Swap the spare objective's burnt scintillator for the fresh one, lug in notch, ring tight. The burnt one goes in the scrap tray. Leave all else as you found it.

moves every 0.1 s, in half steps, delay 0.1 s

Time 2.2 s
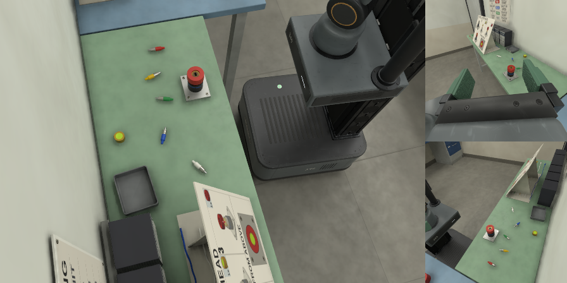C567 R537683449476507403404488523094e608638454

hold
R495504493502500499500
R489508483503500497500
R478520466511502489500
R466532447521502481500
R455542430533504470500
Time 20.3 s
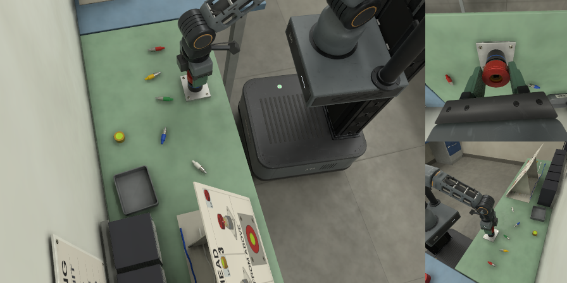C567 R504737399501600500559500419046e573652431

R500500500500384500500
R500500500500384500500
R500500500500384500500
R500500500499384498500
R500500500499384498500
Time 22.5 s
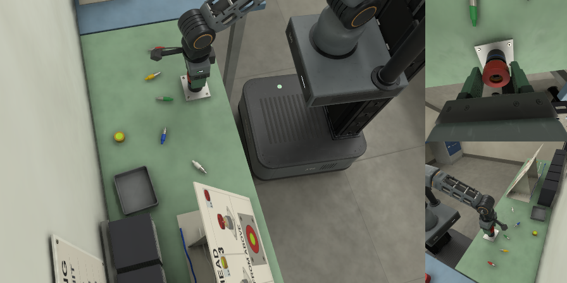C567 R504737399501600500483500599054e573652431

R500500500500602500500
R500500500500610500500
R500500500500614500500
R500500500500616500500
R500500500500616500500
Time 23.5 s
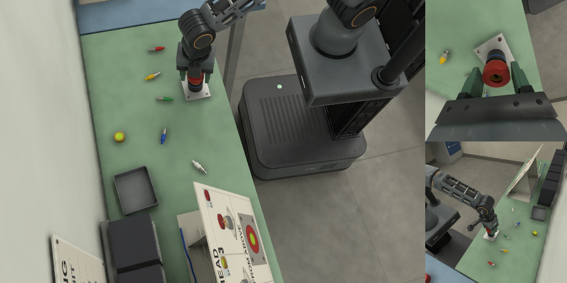C567 R504737399501600499596499472054e573652431

R501500502502616499500
R501502502502616499500
R500500500500616500500
R500500500500616500500
R500500500500616500500
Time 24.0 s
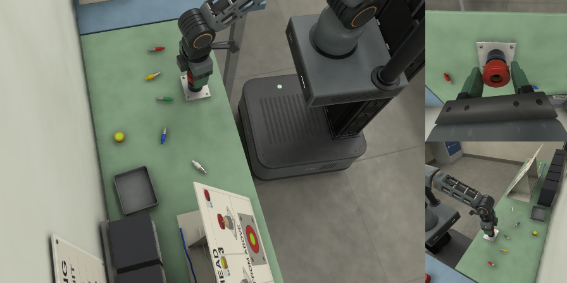C567 R504737399501600500524500403054e573652431

R500500500500616500500
R500500500500616500500
R500500500500614500500
R500500500500606500500
R500500500500592500481
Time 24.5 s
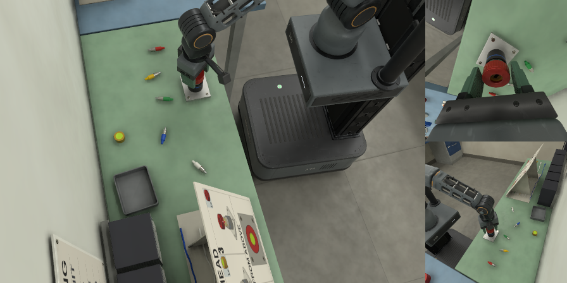C567 R504737399501600500430500428054e573652431

R500500500499562498500
R500500500499528498500
R500500500500508500500
hold
hold
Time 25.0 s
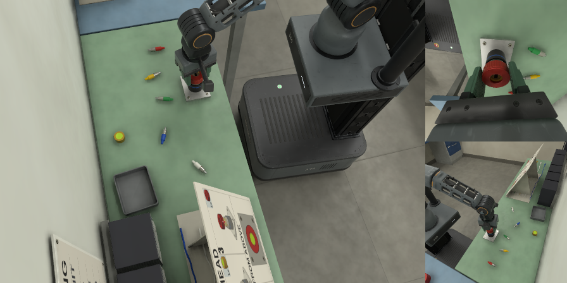C567 R504737399501600500413501451046e573652431

hold
hold
R500498500500466500500
R500498500500428500500
R500498500500402500500
R500498500500390500500
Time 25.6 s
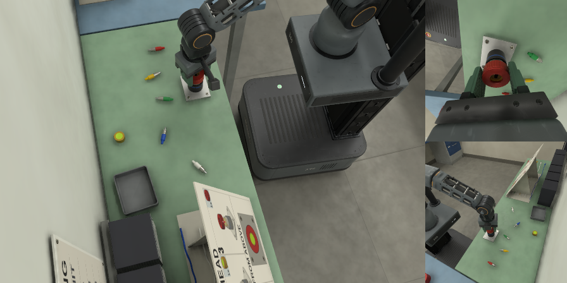C567 R504737399501600500433501426046e573652431

R500498500498384501500
R500498500498384501500
R500498500498386501500
R500498500498386501500
R500498500498384501500
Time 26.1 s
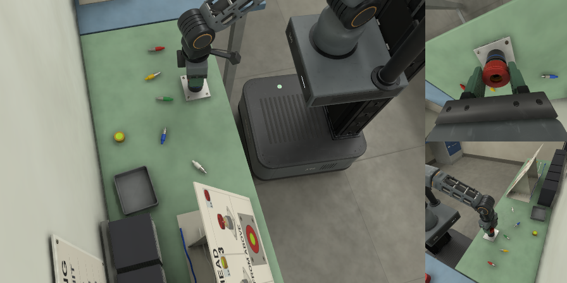C567 R504737399501600500529500404046e573652431

R500498500498384501500
R500498500498384501500
R500498500500384500500
R500498500500384500500
R500498500500384500500
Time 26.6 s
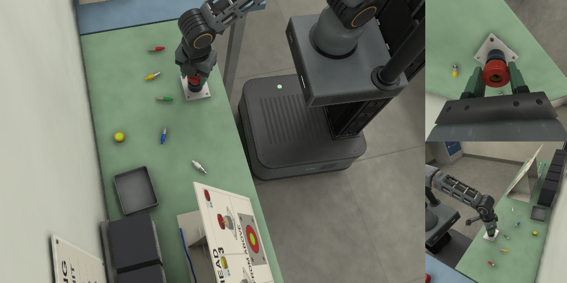C567 R504737399501600500597499477046e573652431

R500498500500384500500
R500498500500382500500
R500498500500384500500
R500496500499386498500
R500496500499384498500
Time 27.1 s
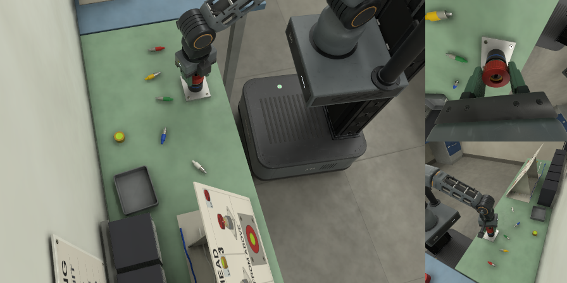C567 R504737399501600500569499573046e573652431

R500494500498386501500
R500494500498394501500
R500494500500412500500
R500494500500446500500
R500498500500478500500
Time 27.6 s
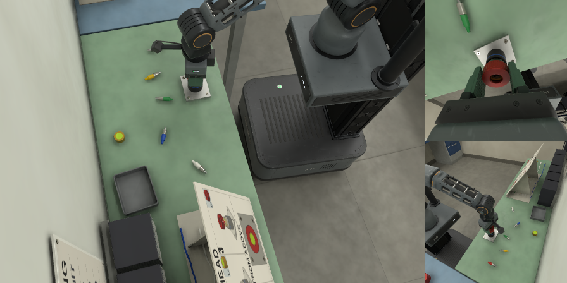C567 R504736399501600500486500599046e573652431

hold
hold
R502490499
R502478495500504500500
R508474471500520500500
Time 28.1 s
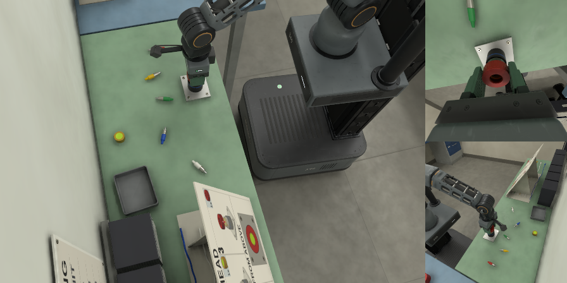C567 R504735399501600500482500598046e574651432

R514480443500538500500
R521490421500554500500
R522502414500562500500
R521520421500570500500
R516534436500574500500
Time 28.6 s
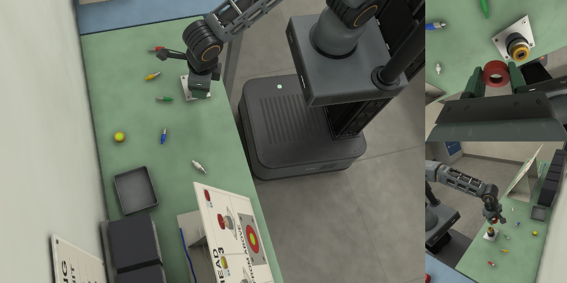C567 R508732382501600500523500597046e574654424

R512552454500568500500
R507562469500556500500
R504556483500534500500
R502538495498516501500
R502518499
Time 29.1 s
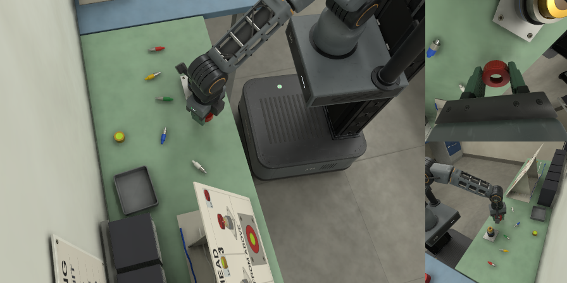C567 R511745373501600501565499576046e571659418

hold
hold
hold
R498510501
R500522500
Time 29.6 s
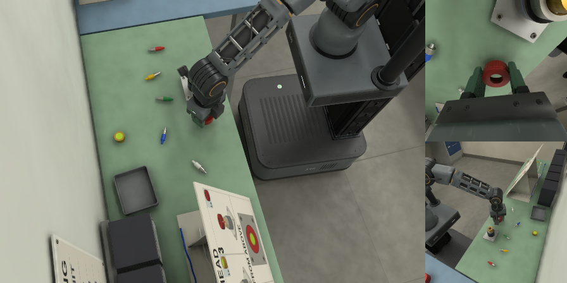C567 R511747373501600500566500576046e570659418

R500526500
R500520500500500500514
R501512502
hold
hold
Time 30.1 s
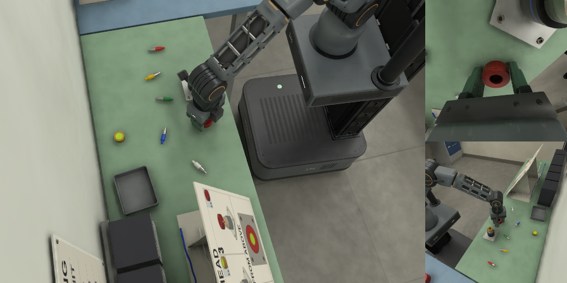C567 R511752373501600500566499576059e569661417

hold
hold
R498488501
R498474505503502501495
R495454519517512506500
R492442535534524510500
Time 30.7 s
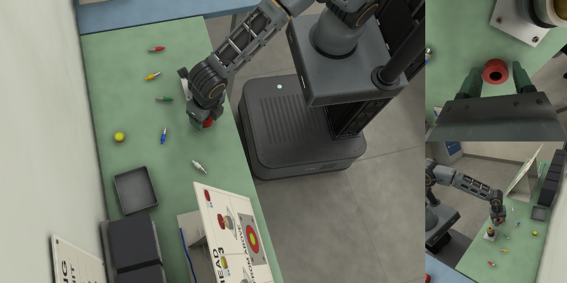C567 R510747375499600505568497573060e571659418

R487438550550534517505
R484440562557540525500
R481444572559540530500
R481444576559538535500
R480452575558534538500
